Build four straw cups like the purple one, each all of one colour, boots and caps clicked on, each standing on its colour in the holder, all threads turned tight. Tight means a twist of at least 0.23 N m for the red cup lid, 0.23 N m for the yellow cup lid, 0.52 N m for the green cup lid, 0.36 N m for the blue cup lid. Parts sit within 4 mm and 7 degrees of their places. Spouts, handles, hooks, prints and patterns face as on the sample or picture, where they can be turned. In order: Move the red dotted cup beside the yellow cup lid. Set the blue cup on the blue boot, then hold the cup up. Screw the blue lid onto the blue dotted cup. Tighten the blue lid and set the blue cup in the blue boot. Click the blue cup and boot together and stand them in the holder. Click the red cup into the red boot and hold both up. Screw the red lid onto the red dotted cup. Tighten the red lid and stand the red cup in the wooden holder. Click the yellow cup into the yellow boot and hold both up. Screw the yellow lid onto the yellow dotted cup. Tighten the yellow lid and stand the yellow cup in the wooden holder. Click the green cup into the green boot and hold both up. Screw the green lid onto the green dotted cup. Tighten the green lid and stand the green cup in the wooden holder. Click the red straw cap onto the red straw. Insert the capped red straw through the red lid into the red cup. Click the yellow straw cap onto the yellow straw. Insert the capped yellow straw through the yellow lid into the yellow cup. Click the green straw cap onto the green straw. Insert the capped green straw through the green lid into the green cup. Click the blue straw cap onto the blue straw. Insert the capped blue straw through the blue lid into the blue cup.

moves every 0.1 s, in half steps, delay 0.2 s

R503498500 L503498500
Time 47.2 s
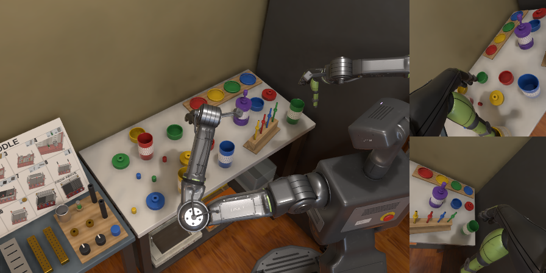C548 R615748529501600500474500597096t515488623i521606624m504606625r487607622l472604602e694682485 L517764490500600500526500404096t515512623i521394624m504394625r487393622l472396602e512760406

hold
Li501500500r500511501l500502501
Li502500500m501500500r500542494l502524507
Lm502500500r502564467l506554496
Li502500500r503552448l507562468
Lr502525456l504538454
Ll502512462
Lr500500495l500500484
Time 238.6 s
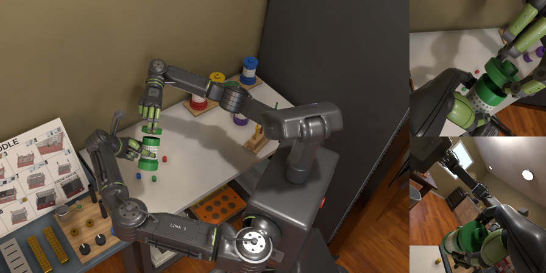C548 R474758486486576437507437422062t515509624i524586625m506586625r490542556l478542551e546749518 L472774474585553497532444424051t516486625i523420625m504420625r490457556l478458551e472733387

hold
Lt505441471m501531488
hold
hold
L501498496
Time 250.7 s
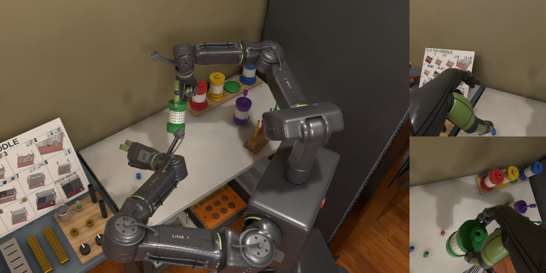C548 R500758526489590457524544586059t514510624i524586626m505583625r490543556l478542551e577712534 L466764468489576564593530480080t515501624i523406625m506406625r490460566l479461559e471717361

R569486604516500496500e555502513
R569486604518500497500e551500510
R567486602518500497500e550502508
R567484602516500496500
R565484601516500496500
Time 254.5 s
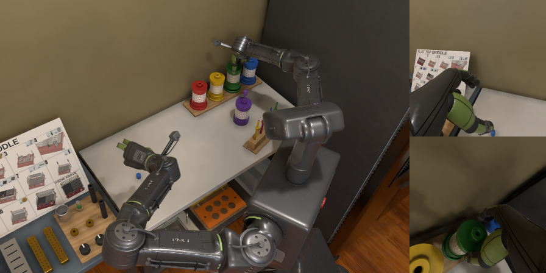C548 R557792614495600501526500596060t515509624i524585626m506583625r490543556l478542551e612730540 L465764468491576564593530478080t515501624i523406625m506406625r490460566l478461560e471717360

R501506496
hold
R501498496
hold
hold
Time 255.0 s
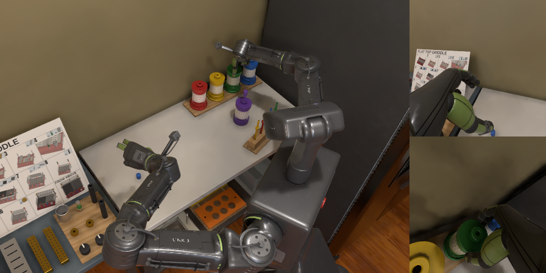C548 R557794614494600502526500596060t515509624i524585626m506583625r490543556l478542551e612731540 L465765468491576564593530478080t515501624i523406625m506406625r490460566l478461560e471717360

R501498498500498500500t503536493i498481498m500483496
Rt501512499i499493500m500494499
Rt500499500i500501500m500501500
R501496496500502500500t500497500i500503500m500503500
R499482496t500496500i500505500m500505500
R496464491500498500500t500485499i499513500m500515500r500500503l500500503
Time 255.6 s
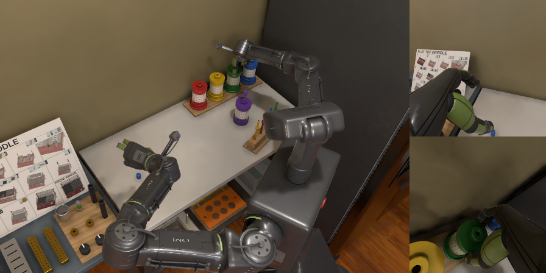C548 R557794614494600501526500597063t515507624i525587626m506584625r490543556l478542551e612731540 L465765468491576564593530478080t515501624i523406625m506406625r490460566l478461560e471717360

R489442478500494500500t500489500i499513500r500499504l500499503
R478428461500488500500t500494500i499505500m500506500r500498507l501498506
R459434437500478500500t500502500i500496500m500499500r500499504e516482496
R448452417501470498500r500501503l500500503e516486496
R437472404501466498500i500498499r500500502l500500502e511494497
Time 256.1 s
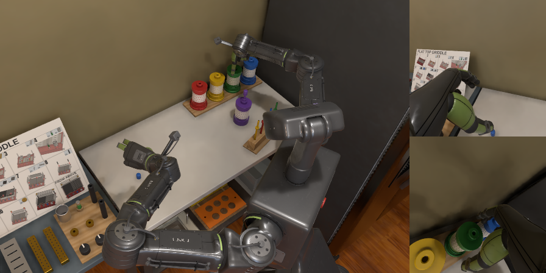C548 R552781607494600501517500599086t515496624i524598626m506597626r490541562l479540557e616728540 L465764468491576564593530478080t515501624i523406625m506406625r490460566l478461560e471717360

R433490398501464498500r500500502l500500502e500500500
R431498398501462498500e494494500
R431502396501462498500r500499501
R432506394500462500500r500499501l501499501
R431512396500462500500
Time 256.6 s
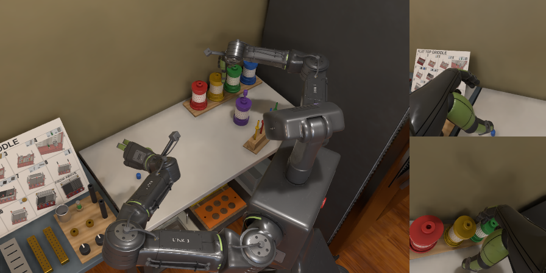C548 R536778583496600501487499599083t515498624i524595625m506596626r490541565l478540559e616727539 L465765468491576564593530478080t515501624i523406625m506406625r490460566l478461560e471717360

R433524398501464498500r500500501
R436534401501466498500e451494505
R435542403500466500500e447494504
R437548404498466499500e441498502
R437550404500464500500e434506500
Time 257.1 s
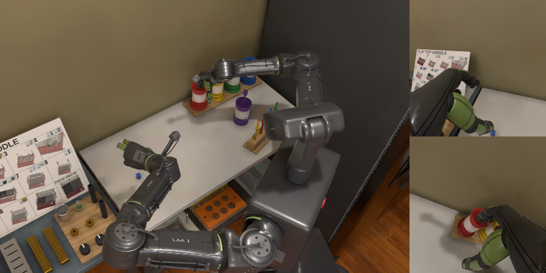C548 R517784556497600500455498589083t515498624i524595625m506596626r490540566l479539560e605725541 L465764468491576564593530478080t515501624i523406625m506406625r490460566l478461560e471717360

R439548404501466498500e430504497
R437548404501466498500
R437550404500466500500
R437548406500466500500
R439550406500466500500e415516478
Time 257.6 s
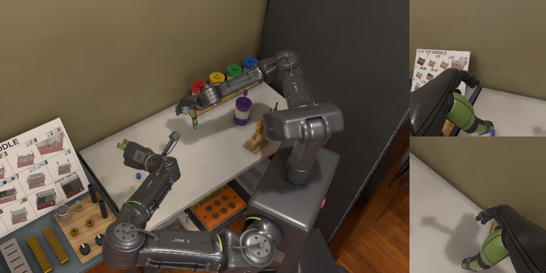C548 R500799531499600500429500570083t515498624i524595625m506596626r490540566l479539560e586728540 L465765468491576564593530478080t515501624i523406625m506406625r490460566l478461560e471717360

R442546409500468500500
R448542417500470500500
R461532437500478500500
R476518460500486500500
R489506480
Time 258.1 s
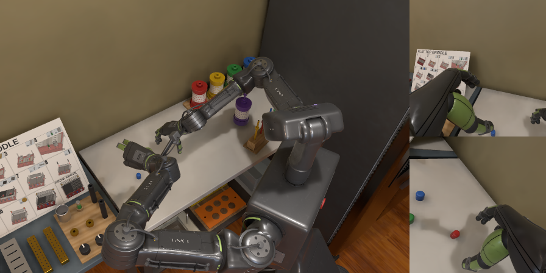C548 R485812508500600500411501546083t515498624i524595625m506596626r490540566l479539560e566733533 L464765468491576564593530478080t515501624i523406625m506406625r490460566l478461560e471717360

hold
hold
hold
hold
hold
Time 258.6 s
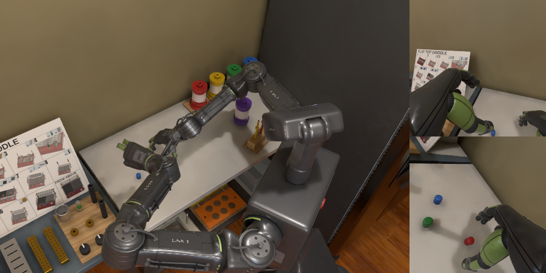C548 R482813504500600500410500543083t515498624i524595625m506596626r490540566l479539560e564734532 L465765468491576564593530478080t515501624i523406625m506406625r490460566l478461560e471717360

R502498501
R501500502
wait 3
R502498499502498501500t500513500i500487500m500489499
hold
R502502499t500512500i500488500m500488500
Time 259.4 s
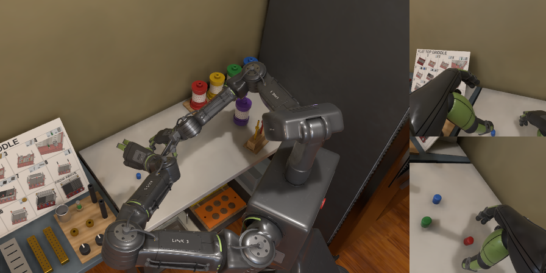C548 R482814505500600500410500543082t515498624i524595625m506596626r490540566l479539560e564734533 L464765468491576564593530478080t515501624i523406625m506406625r490460566l478461560e471717360

R504504499t500511500i500488500m500488500
R504504499t500511500i500488500m500488500
R504506499t500510500i500489500m500488500
R502514499t500508500i500495500m501495500
R502524499t500502500i500497500m501496500
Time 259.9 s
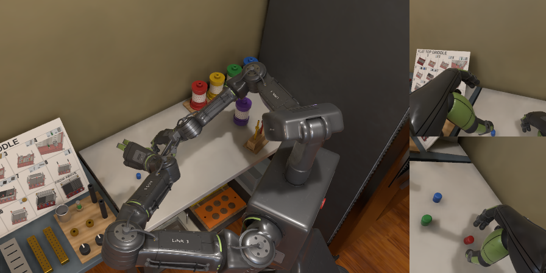C548 R483815505500600500409500542041t515518624i524573625m506575625r490540566l479539560e565735533 L464765468491576564593530478080t515501624i523406625m506406625r490460566l478461560e471717360

R502524499t500503500i500499500m500498500e493510496
R502520499t501508498i500495499m500495499r500500499l500501499
R501510498t500501500i500499500m500499500r500499500
Ri500501500r500499500
Rt500497501r500500501
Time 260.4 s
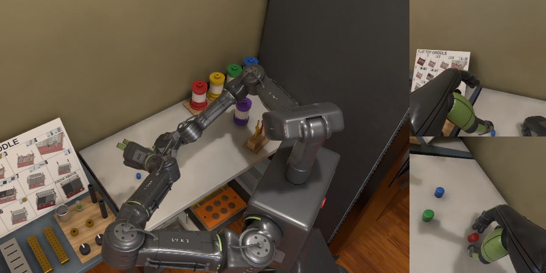C548 R483821505500600500409500542026t515527624i524567625m506568625r490540566l479539559e563738532 L464765468491576564593530478080t515501624i523406625m506406625r490460566l478461560e471717360

Rl500500501
Rt500505500i500496500m500495500
hold
Rt500505500i500496500m500495500
Rt500504500i500496500m500495500
Rt500504500i500496500m500495500
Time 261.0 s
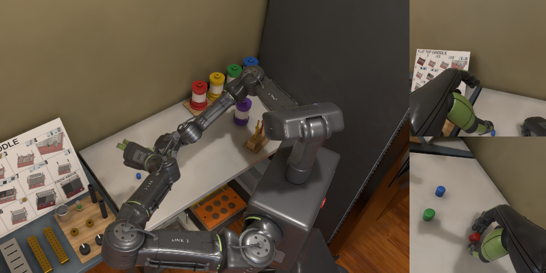C548 R483821505500600500409500542021t515529624i524565625m507564625r490540567l479540560e563738532 L464765468491576564593530478080t515501624i523406625m506406625r490460566l478461560e471717360

Rt500504500i500496500m500495500
Rt500504500i500495500m500495500
Rt500505500i500495500m500495500
R502496499t500499500i500495500m500500499
R508488500t500504499i500499500m500498499r500500499
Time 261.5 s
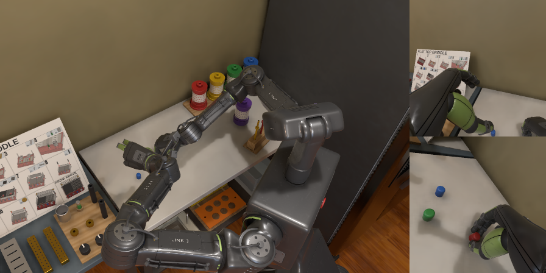C548 R483821505500600500409500542012t515532625i524560625m507559626r490540567l479540560e563738532 L464765468491576564593530478080t515501624i523406625m506406625r490460566l478461560e471717360

R519476505t501510497i499498499m499496498r500500498l500500498
R542460512500496500500t501513496i499497498m499495498r500500497
R566450518500494500500i499496498r500500497l501500497
R586446526500492500500t500511497i499494498m500493498r500500497
R597446531500490500500t500512497i499493498r500500497l501501498e610464529
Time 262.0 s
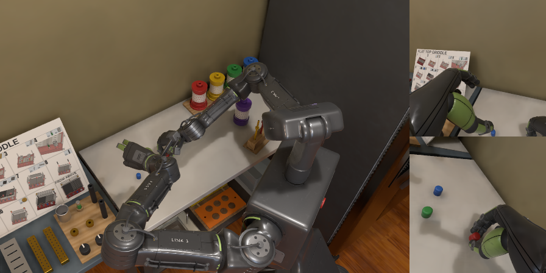C548 R489815507500600500408500540009t516535624i524559625m506558625r490540564l478540558e573734536 L464765468491576564593530478080t515501624i523406625m506406625r490460566l478461560e471717360

R603446533500488500500t501513496i499492498m500492497r500500497l500500498
R604446531501488498500t501515495r500500497l500500498
R602448528499490498500r500500497l500500498
R602448530499490498500l500501498
R604448531501490498500t501514495i498493497r500501497l500501498
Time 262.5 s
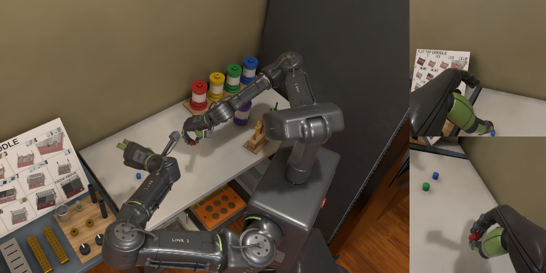C548 R518799516500600500405500531008t515535624i524559626m506558626r490540560l479540554e608728541 L465764468491576564593530478080t515501624i523406625m506406625r490460566l478461560e471717360

R604448531501490498500
R602446530500488500500l500501498
R602446530500488500500r499501499
R604446531501490498500
R604448531501490498500e577564426
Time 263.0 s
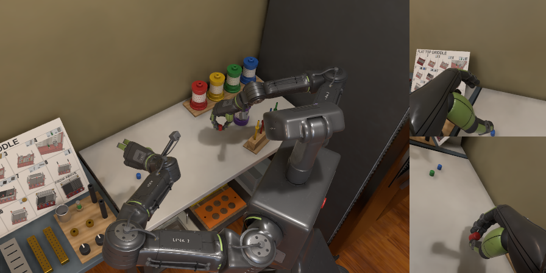C548 R542787524499600500403499523008t515535624i524559625m506558626r490541557l478541552e645741528 L465764468491576564593530478080t515501624i523406625m506406625r490460566l478461560e471717360

R604454531501488498500r500502499e562560428
R603464533499488498500e550550433
R599484532499490498500e540538436
R588502526501492498500e533532443
R564512518501494498500
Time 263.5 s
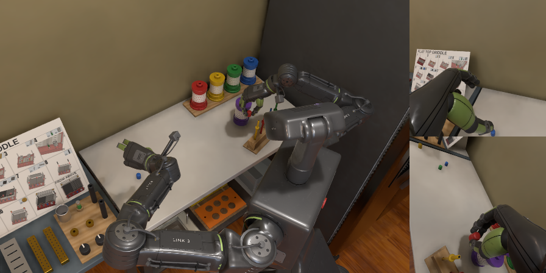C548 R569776532499600500401499513008t515535624i524559625m506558626r490543556l478542551e662756508 L465765468491576564593530478080t515501624i523406625m506406625r490460566l478461560e471717360

R537512510501496498500
R515506504t500510497i499495498m500494497
R504502501
hold
Ri499495499
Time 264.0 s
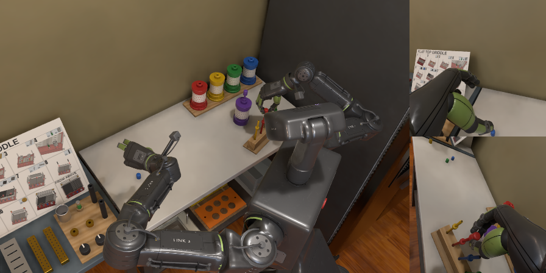C548 R581779536500600501400499509009t515534624i524559625m506558626r490543556l478542551e665759501 L465764468491576564593530478080t515501624i523406625m506406625r490460566l478461560e471717360

hold
hold
hold
R499496496
hold
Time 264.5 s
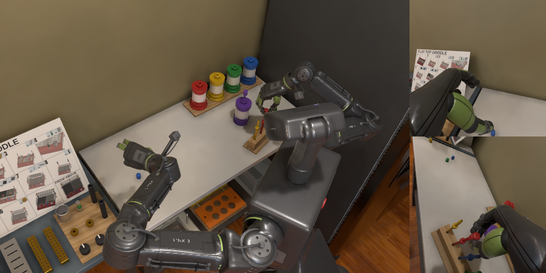C548 R581779536500600500400500509009t515534624i524559625m507558625r490543556l478542551e665759502 L465764468491576564593530478080t515501624i523406625m506406625r490460566l478461560e471717360

Rt500511497
Ri498494498
Rt500512496
R499500498
R499504496m499493497
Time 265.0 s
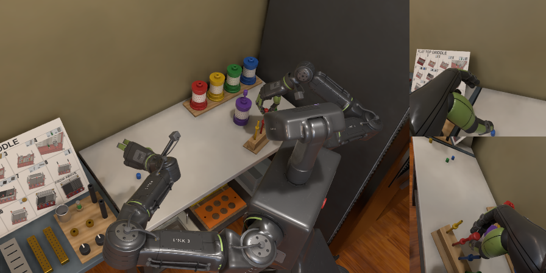C548 R581779536500600500400500509009t515534625i524558625m507558625r490543556l478542551e665759502 L465765468491576564593530478080t515501624i523406625m506406625r490460566l478461560e471717360

R499506496
R499506498
R501506498
R501510498
R501512498
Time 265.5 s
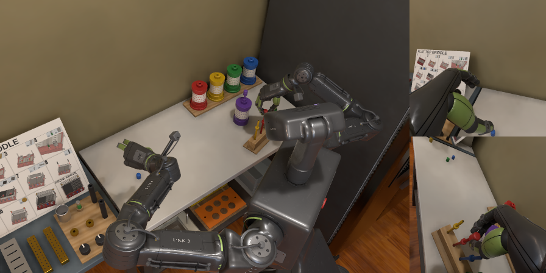C548 R581780536500600500400500509009t515534624i523559625m506557625r490543556l478542551e665759501 L465765468491576564593530478080t515501624i523406625m506406625r490460566l478461560e471717360

R501512498
R501508496
hold
hold
hold
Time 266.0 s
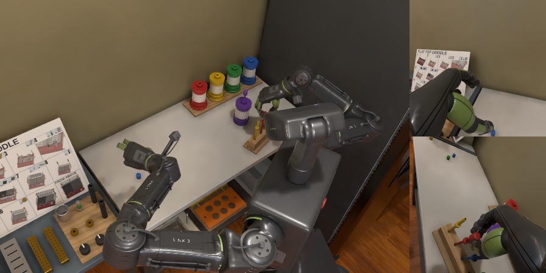C548 R581783535500600500400500509009t515534624i523559625m506557625r490543556l478542551e666759500 L465765468491576564593530478080t515501624i523406625m506406625r490460566l478461560e471717360

R501498498500498500500t500506499i500497499m500497499
R501496498t500501500i500499500m500499500
R499484498t500498500i500502500m500502500e494502507
R499472498t500496500i500505500m500504500e493500510
R499468498500502500500t500493499i500508499m500510499r500499502l500499501e495496511
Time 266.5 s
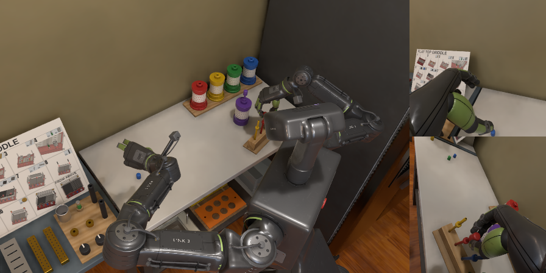C548 R581783535500600500400500508011t515533625i524559626m506558626r490543556l478542551e666760500 L465764468491576564593530478080t515501624i523406625m506406625r490460566l478461560e471717360

R498470499t500493500i500507500r500497503l500500503e494494513
R499480498t500497500i500504500m500505500r500498506l500499503
Rr500499504l501498506
hold
Rr500500502l500500503
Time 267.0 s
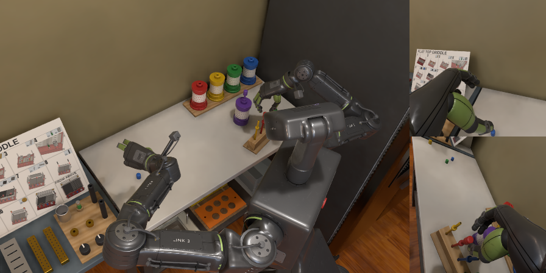C548 R581777536500600500400500509026t515526624i524567625m506567625r490540560l478541554e664759503 L465765468491576564593530478080t515501624i523406625m506406625r490460566l478461560e471717360

Rt500506500i500495500m500495500r500500505l500500503
R503498497500498500500
R503500497i500495500m500495500r500500503
R503500497t500505500i500495500m500495500
Rt500505500i500495500m500495500
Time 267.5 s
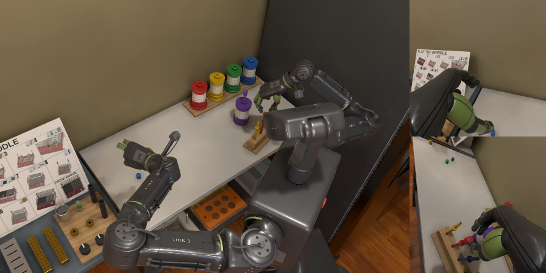C548 R581777535500600500400500508017t515531625i524563625m506563626r490540566l478539560e665759502 L465765468491576564593530478080t515501624i523406625m506406625r490460566l478461560e471717360

Rt500505500i500495500m500494500
Rt500505500i500495500m500494500
R501500498t500505500i500495500m500494500
R501504498t500505500i500494500m500495500
R501512498t500506498i499496499m500497498l501500499
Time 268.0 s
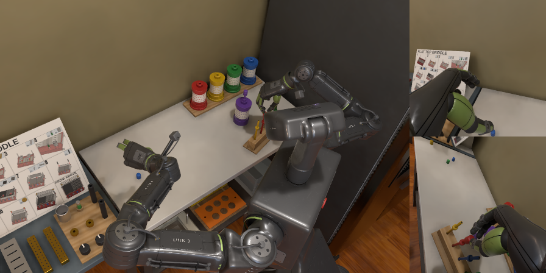C548 R581777535500600500400500508001t515539625i524555626m506554626r490540566l478539560e665759502 L465765468491576564593530478080t515501624i523406625m506406625r490460566l478461560e471717360

R499520498t502524490i497488495m499488494r500500498l501500498
R499524496t506541474i494479489m498480487r500500497l501500497
R503532497t506540475
R502536499t505533481i495483491m499486492r500500497l500500497
R502534501499502498500t504527484m499489494r500500497e503512488
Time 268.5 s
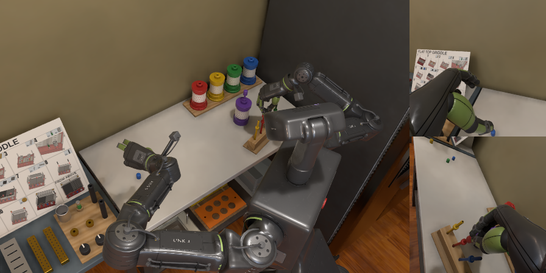C548 R581781535499600501400499508000t516550621i524550625m505545621r490540564l479539557e666759500 L465764467491576564593530478080t515501624i523406625m506406625r490460566l478461560e471717360

R499528502t504519488i495486493m499495498l500500498
R498502501t504521486m499495497r500501497l500501498
R499480498t504522486i495486493m499494497
R499462496t504523485i495484492m499494497
R499452496t505524484i495483491m499493496r500501499l500501499
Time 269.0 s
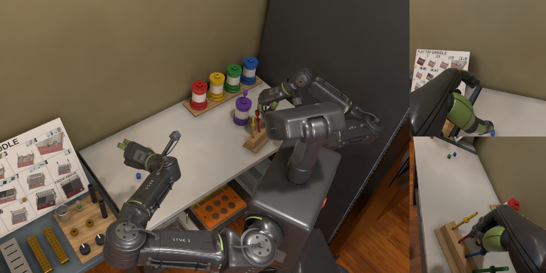C548 R581785536500600500400500509000t515555619i523549624m505540619r490541560l479540554e666760500 L465765468491576564593530478080t515501624i523406625m506406625r490460566l478461560e471717360

R499456496t505525483
R501472498t505524484i495484492
Rt504518489i496487494m500496498r499501497l500501498
Rt503510495i498492497m499501500
Rt502502499i500495499m500505502l500501498
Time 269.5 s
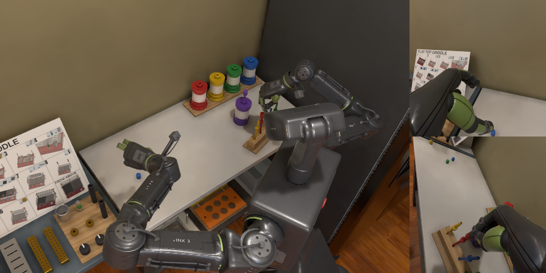C548 R581776535500600500400500509000t515555619i523549624m505540619r490542558l478541553e665758503 L465765468491576564593530478080t515501624i523406625m506406625r490460566l478461560e471717360

Rt501494502i501499500m500508504r500501498l500501498
Rt500489504i501501501m500509505
R497498497500498500500t499485504i501504501m500512505r500500501l501499501
R495498496t498477505i502513503m499521506r500498506l501497505
R492498498t498471504i501518502m499526505r500497510l501497506
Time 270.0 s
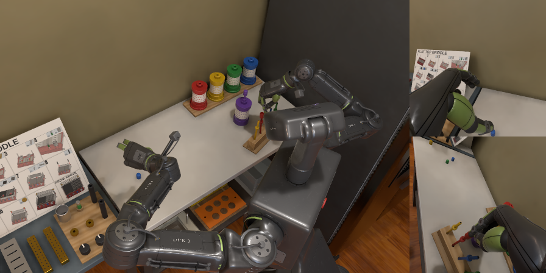C548 R581776535500600500400500509000t516553620i526551626m505542619r490543555l478543550e665757503 L465765468491576564593530478080t515501624i523406625m506406625r490460566l478461560e471717360

R488500497m499523504
R488504497i499511500m501510501e494504507
R490508497i498503499r500500502l500500502
R492520498t500499500
R497530497i499498498m501500500l500500502
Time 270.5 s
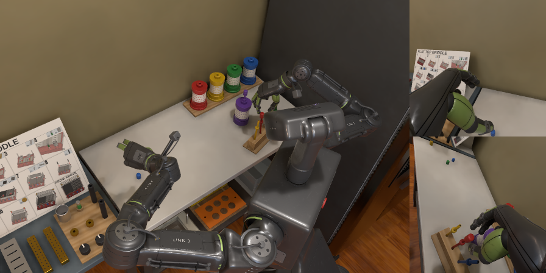C548 R578778535500600500400500508030t514524624i526570628m505569625r490540565l478540557e664758504 L465765468491576564593530478080t515501624i523406625m506406625r490460566l478461560e471717360

R501530498t501501500i499499499
R501522498
R501512498l501500501
R501502496500502500500t500501501i499500499m501499500
hold
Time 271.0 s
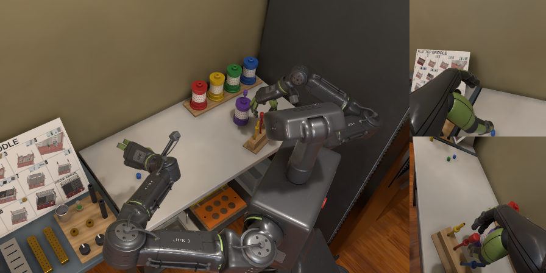C548 R578784535500600500400500508029t515525624i524568626m506569625r490540566l478540558e665758503 L465765468491576564593530478080t515501624i523406625m506406625r490460566l478461560e471717360

hold
R501498498502498501500t500505500i500495500m500495500
Rt500506500i500496500
Ri500495500m500495500
Rt500505500i500495500m500495500
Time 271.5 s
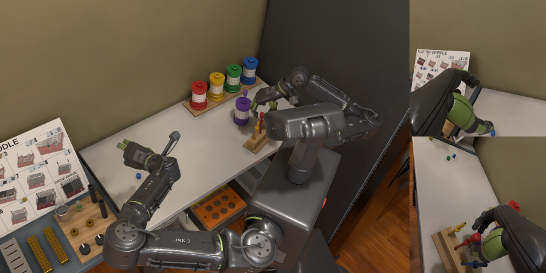C548 R578785535500600500400500508023t515527625i524566625m507566625r490540566l479540559e665758502 L465765468491576564593530478080t515501624i523406625m506406625r490460566l478461560e471717360

Rt500505500i500495500m500495500
Rt500505500i500495500m500495500
Rt500500499i500495500m500498500
R499494498500502500500i500495500m500500499
R499484498t500506498i500499499m500498499e494502507
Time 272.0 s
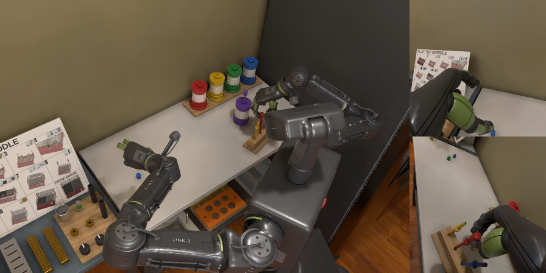C548 R578784535500600500400500508012t515532625i524559626m507560626r490540566l479540559e665758502 L465764468491576564593530478080t515501624i523406625m506406625r490460566l478461560e471717360

R501466498t501513497i499498498m499496498r500501498l500500499e493502510
R501440498t502515496i499498498m499494498r500500497l500500497e490492520
R498416499t502512497i499496499e485482533
R488410505500502500500i499494498r500500497e475474547
R474414518499506502500i499493498m500493497r500500497l501501498e464466556
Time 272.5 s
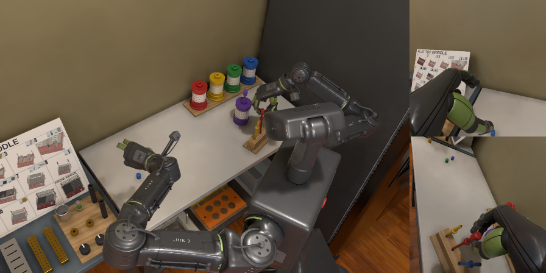C548 R578775535500600500400500509009t515535624i524559625m506560625r490540564l479540557e663756507 L465764468491576564593530478080t515501624i523406625m506406625r490460566l478461560e471717360

R451430536499512502500t501512496l501501498
R430448551499516502500t501513496i498493498r500500497l501501498
R417462560501520502500t501514496m500493497l500500498
R411466567501522504500r500501497l500500498
R410472569501522504500l500500498
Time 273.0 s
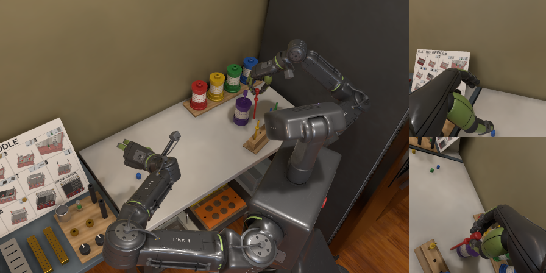C548 R563756547498600500402498521009t515535624i524558625m506559625r490540559l479541554e650744523 L465765468491576564593530478080t515501624i523406625m506406625r490460566l478461560e471717360

R410476571503522505500i499492497
R408478570503524505500r500501499l500501499
R408480570503524505500
R408482570503524505500
R410484569503522505500i498493498r499501499l500500499e413458524
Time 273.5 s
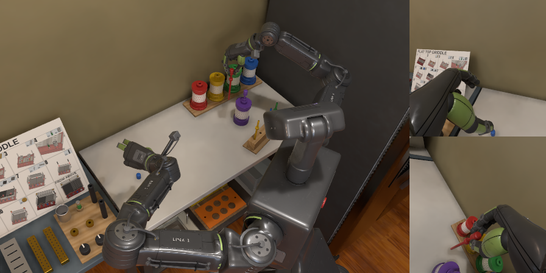C548 R541750564496600501408496539008t515535624i524558625m506559625r490541557l478541552e630730536 L465765468491576564593530478080t515501624i523406625m506406625r490460566l478461560e471717360

R415490566503520505500
R428494559503520503500
R449504540503514503500
R470506525503508503500
R489504511
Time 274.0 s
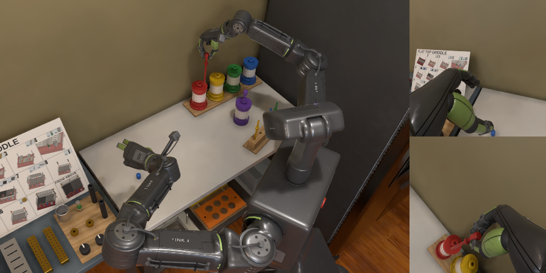C548 R518748582493600502417493555008t515535624i524558625m506559625r490542556l478541551e609722540 L464765468491576564593530478080t515501624i523406625m506406625r490460566l478461560e471717360

R499500502502502501500
hold
hold
hold
R501502498499500498500
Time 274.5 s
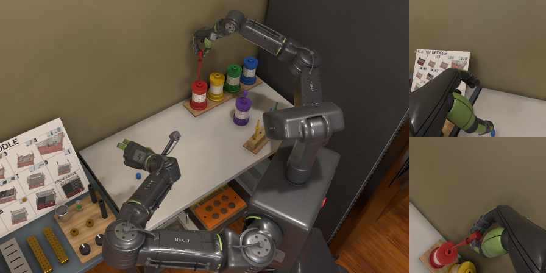C548 R516749584492600504418491557008t515535624i524558625m506559625r490542556l478541551e607722540 L465764468491576564593530478080t515501624i523406625m506406625r490460566l478461560e471717360

R503506497497500497500
R503508497497500497500
R504508499
R502510499
R501510496
